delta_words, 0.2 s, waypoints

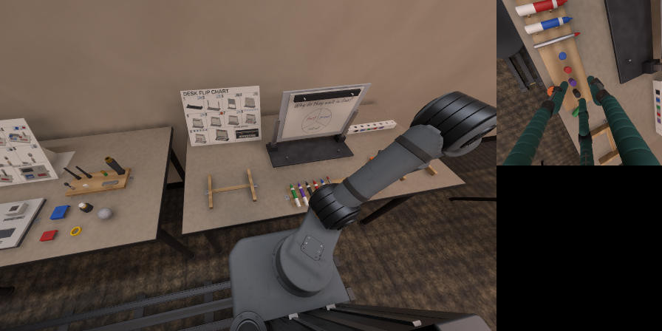R 537 614 430, -12 95 29, -55 -30 78, 48. Base. Camera 734, 0 79 61, 100 0 0

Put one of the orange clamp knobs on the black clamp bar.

R right 21 down 53 near 62 tipnear 17 ccw 5 tipright 8 B500499500
